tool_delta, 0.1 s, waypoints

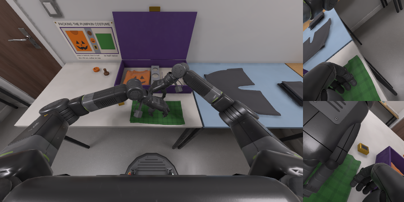R 36 506 391, 0 100 0, -100 0 0, 52, tips 15 13 124, 21 80 125, 4 81 125, -12 81 122, -27 83 109. L 36 505 267, 1 100 0, -100 1 0, 52, tips 15 -13 124, 21 -80 125, 4 -80 125, -13 -81 122, -28 -83 109. Base. Head 0 52. Camera 1373, 0 81 58, 100 0 0

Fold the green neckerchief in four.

R505500530500500501499t500501500i500499500m500500500r500500500l500501500 L500500525500500500501t500500500i500500500m500500500r500501500l500501500 B501500500 E501500
